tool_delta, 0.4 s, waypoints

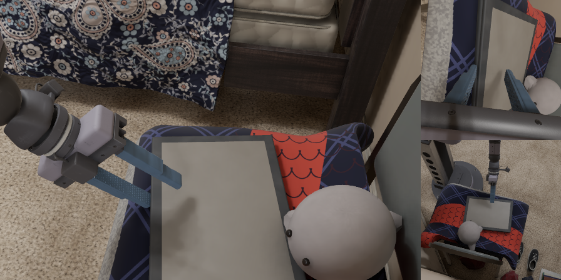R -54 559 453, 69 71 10, 72 -70 2, 57. Camera 1146, 3 70 71, 100 -5 0

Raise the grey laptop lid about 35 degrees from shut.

R498504502498507508497
